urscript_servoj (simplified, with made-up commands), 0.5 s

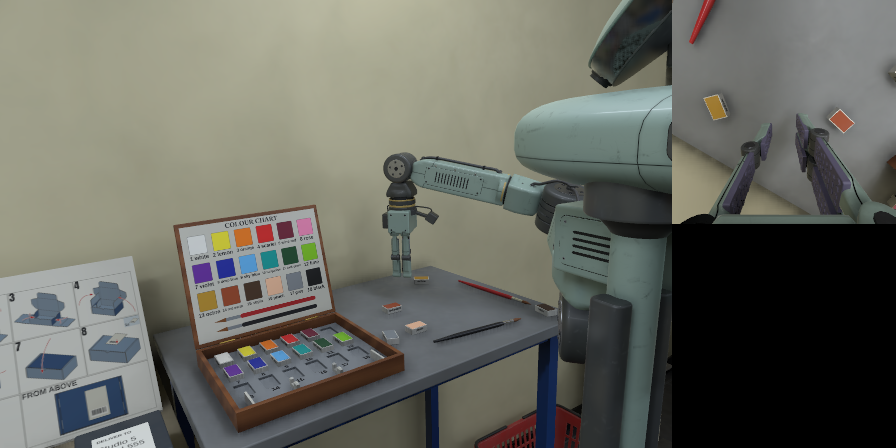R joints 46 104 -79 83 103 -103 -4, 781 -25 76, -1 0 -100, -70 71 1, 30. Torso joints 576. Base. Camera -176 548 422, 90 -38 -20, -40 -92 -6
servoj([0.8004, 1.8095, -1.3711, 1.4555, 1.7956, -1.7951, -0.0713])
rq_move(191)
set_torso([0.576])
set_base([0.000, 0.000, 0.0000])

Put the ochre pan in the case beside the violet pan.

servoj([0.7486, 1.7784, -1.4113, 1.1150, 1.6910, -1.8063, -0.6117])
